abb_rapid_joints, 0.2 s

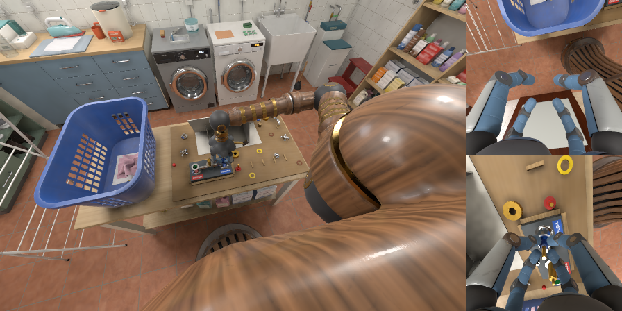R joints 56 75 -110 127 66 -84 -30, 500 -187 919, 0 0 -100, -26 97 0, 25, tips 0 -22 179, 22 0 179, 0 23 179, -23 0 179. L joints 102 101 -65 131 115 -101 144, 386 479 1306, 0 0 -100, 34 -94 0, 60, tips 0 40 178, 40 0 178, 0 -40 179, -40 0 178. Torso joints 416. Base. Head -28 58. Camera 96 -31 1645, 46 -25 -85, -47 -88 0
T_ROB_R: MoveAbsJ [55.8,75.2,-109.8,126.7,66.1,-83.6,-30.0], vmax, fine, tool0;
T_ROB_R: g_MoveTo 25.5;
T_ROB_R: Set_thumb [0.0,-22.4,179.4];
T_ROB_R: Set_index [21.9,-0.3,178.9];
T_ROB_R: Set_middle [0.2,22.6,178.9];
T_ROB_R: Set_ring [-23.3,-0.2,178.8];
T_ROB_L: MoveAbsJ [101.7,101.0,-64.9,131.2,115.2,-100.6,144.2], vmax, fine, tool0;
T_ROB_L: g_MoveTo 59.9;
T_ROB_L: Set_thumb [0.0,39.9,178.5];
T_ROB_L: Set_index [39.7,0.0,178.4];
T_ROB_L: Set_middle [0.0,-39.5,178.6];
T_ROB_L: Set_ring [-39.7,0.0,178.4];
Set_torso [415.8];
Set_base [0.0,0.0,0.0];
Set_head [-28.0,58.2];

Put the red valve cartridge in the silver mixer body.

T_ROB_R: MoveAbsJ [55.9,77.0,-106.5,128.7,69.5,-85.6,-29.4], vmax, fine, tool0;
T_ROB_R: g_MoveTo 28.8;
T_ROB_R: Set_thumb [0.0,-23.8,179.4];
T_ROB_R: Set_index [23.9,-0.3,179.1];
T_ROB_R: Set_middle [0.2,24.8,179.1];
T_ROB_R: Set_ring [-24.1,-0.2,178.9];
T_ROB_L: MoveAbsJ [101.8,100.9,-64.9,131.3,115.2,-100.6,144.2], vmax, fine, tool0;
T_ROB_L: g_MoveTo 60.0;
T_ROB_L: Set_thumb [0.0,40.1,178.5];
T_ROB_L: Set_index [40.1,0.0,178.5];
T_ROB_L: Set_middle [0.0,-40.1,178.4];
T_ROB_L: Set_ring [-40.1,0.0,178.5];
Set_base [-0.1,-0.1,0.0];
